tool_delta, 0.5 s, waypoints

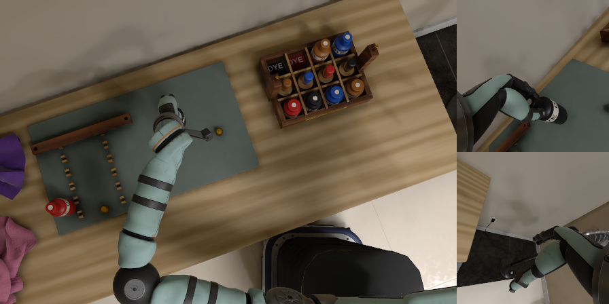R 762 925 93, 0 100 0, 31 0 95, 81, tips 13 -10 103, 18 89 104, 3 90 105. L -132 1027 222, 1 100 0, 30 0 -95, 20, tips 13 -23 105, 18 -55 105, 3 -56 106. Base. Camera 1978, 0 99 12, 100 0 0

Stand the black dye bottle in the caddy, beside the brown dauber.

R499501501500500500500 L680433488501500506485t501492498i500505498m500503499 B500500500
